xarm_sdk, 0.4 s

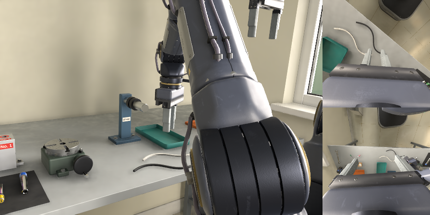R 336 -294 1230, 0 0 -100, 0 100 0, 110. L 490 -85 942, 0 1 -100, -42 91 1, 26. Camera -94 481 1192, 72 -65 -23, -66 -75 5
right.set_servo_cartesian([335.6, -294.4, 1229.5, 179.9, -0.1, -180.0])
right.set_gripper_position(850)
left.set_servo_cartesian([490.4, -85.2, 942.3, 179.7, -0.1, -155.2])
left.set_gripper_position(202)

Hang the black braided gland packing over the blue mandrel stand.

right.set_servo_cartesian([335.8, -294.4, 1229.4, 180.0, -0.1, -180.0])
left.set_servo_cartesian([498.8, -94.5, 862.0, 179.8, 0.1, -150.5])
